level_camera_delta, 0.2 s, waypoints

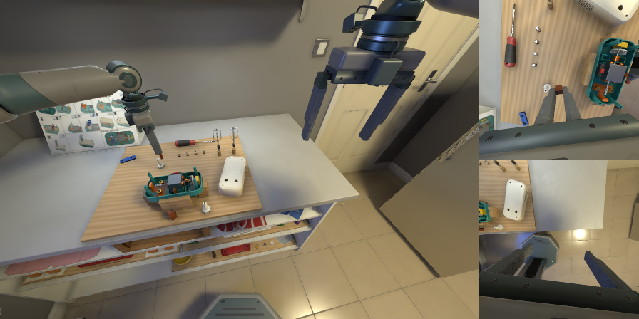R 225 213 313, 0 100 0, 100 0 0, 128. L -318 396 479, 0 100 1, 50 1 -87, 19. Base. Camera 1407, 0 69 73, 100 0 0

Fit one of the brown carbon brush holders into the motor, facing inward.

R500500500500500500500 L552484446499514500481 B500500500
